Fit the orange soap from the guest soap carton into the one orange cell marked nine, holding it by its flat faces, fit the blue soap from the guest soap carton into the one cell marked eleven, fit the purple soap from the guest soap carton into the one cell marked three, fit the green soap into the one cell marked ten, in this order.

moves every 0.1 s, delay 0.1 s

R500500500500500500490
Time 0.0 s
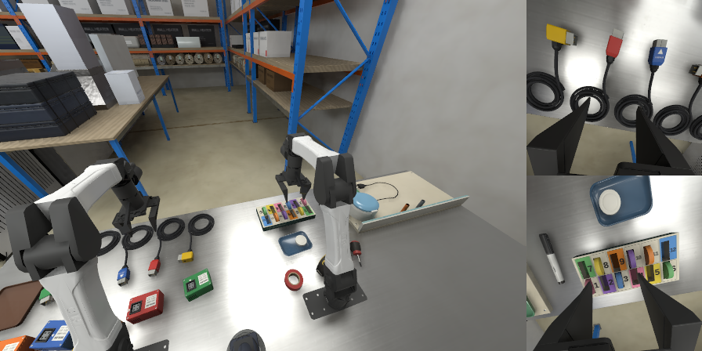C537 R534638379500600498404499474075 L392639340501600499404501474075

R495502498502500500500
R486505495504499501480
R476508490507499502500
R467509487510498503469
R464510486512498503500
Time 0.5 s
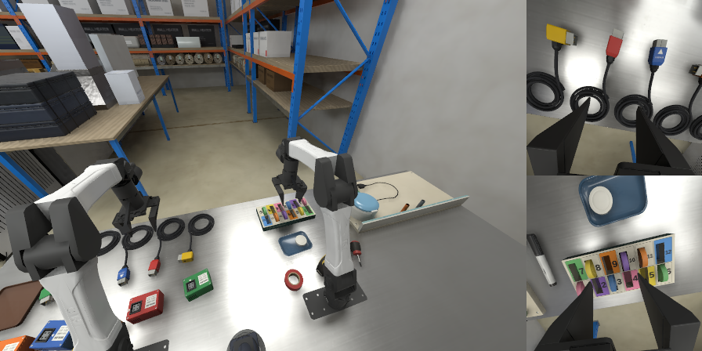C537 R528641377498600503404499472062 L392639340501600499404501474075

R467511487511499503483
R475512489509499502500
R483510492507499501500
R490508495
R495505498
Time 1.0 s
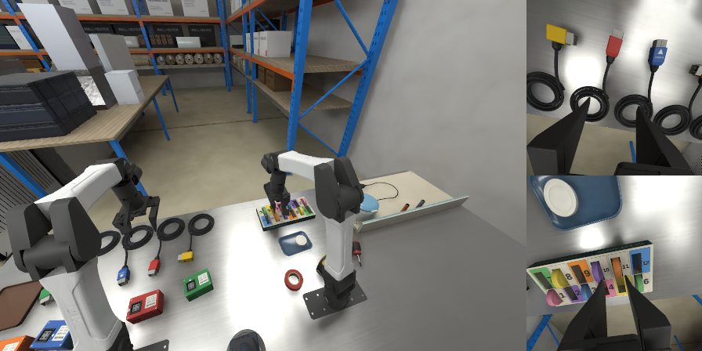C537 R515647372495598517405500470034 L392639340501600499404501474075

R498502499
hold
R500500499
hold
hold
R500500499
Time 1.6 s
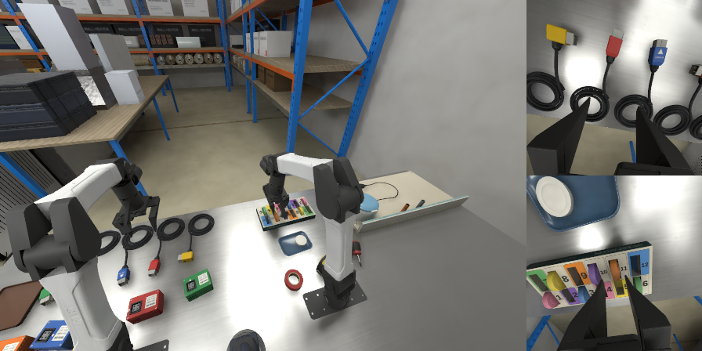C537 R514648371494598517405500470034 L392639340501600499404501474075

R500506500
R499513500
R499519500501501500500
R500521500
R501518499
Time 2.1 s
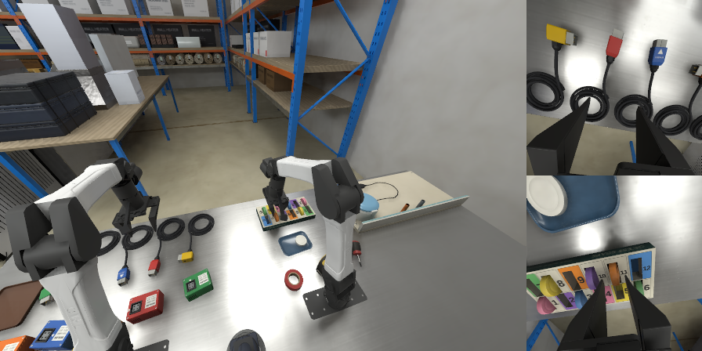C537 R514652372493598519405499470034 L392639340501600499404501474075

R500513498
R501509498
hold
R501505498499500499500
R501505499499500499476
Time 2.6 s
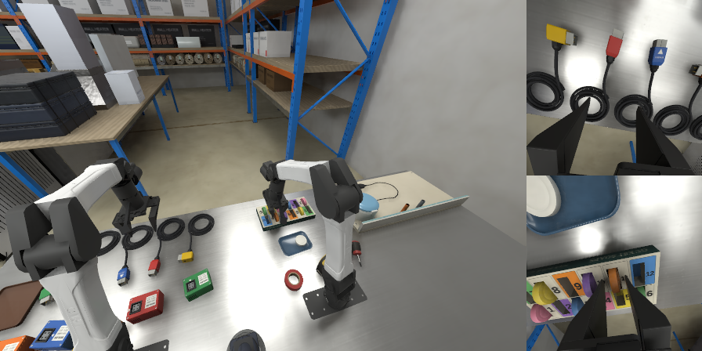C537 R514656372493598519405499470034 L392639340501600499404501474075

R501505499
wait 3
R501504499499500499495
hold
hold
R500498500
R500491501
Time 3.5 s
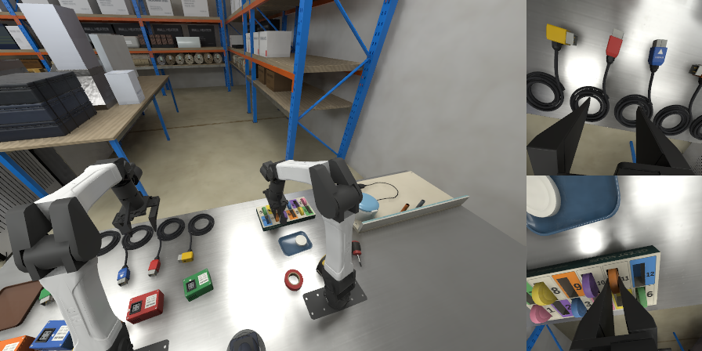C537 R514656372493598519405499470014 L392639340501600499404501474075

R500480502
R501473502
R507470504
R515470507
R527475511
